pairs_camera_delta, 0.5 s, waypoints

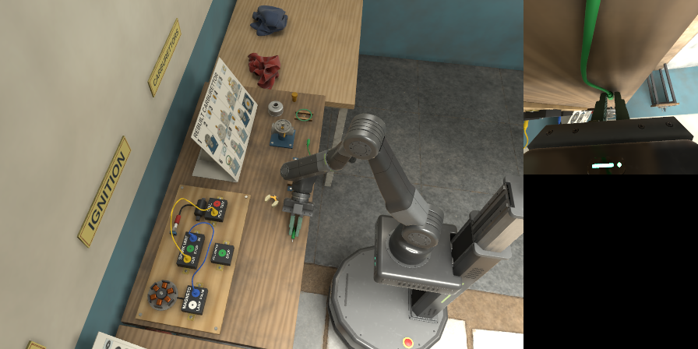R 119 214 1531, -17 98 10, 97 18 -14, 13. Base. Camera 1420, -3 -54 -84

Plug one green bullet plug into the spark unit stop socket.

position x=-3 y=+1 z=-9 rotation rx=+0.4 ry=+0.0 rz=+0.2 grip=-13 | base forward=+0 left=+0 turn_left=+0.0
